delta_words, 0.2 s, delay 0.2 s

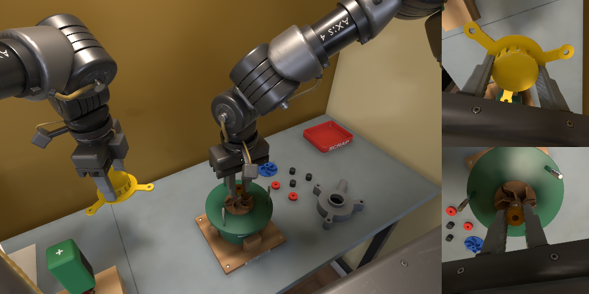R 20 468 413, 0 100 0, -92 0 -39, 23. L -230 413 387, 0 100 0, 3 0 100, 55. Camera 1432, -3 65 76, 100 4 0

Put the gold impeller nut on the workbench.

R right 17 up 53 away 25 cw 5 close 23 L right 1 up 1 near 1 tipaway 0 close 10
